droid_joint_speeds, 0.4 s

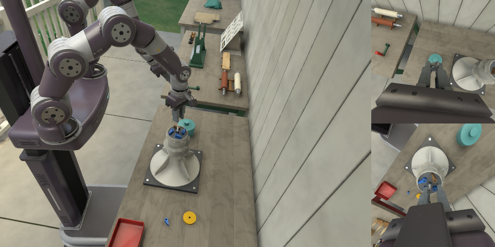R joints -26 30 20 88 -1 41 -111, 455 0 329, 3 0 -100, 68 73 2, 22. L joints 8 -7 43 124 1 -18 166, 421 243 361, 61 9 -79, -3 -99 -14, 17. Torso joints 833. Base. Camera 424 -764 988, 6 74 -67, 100 -1 8

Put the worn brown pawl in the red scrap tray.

[-0.05, 0.08, 0.00, -0.06, 0.01, 0.01, -0.01, 0.77, 0.01, 0.00, 0.00, 0.00, -0.02, 0.00, 0.01, 1.00, 0.000, 0.000, 0.000, 0.000]
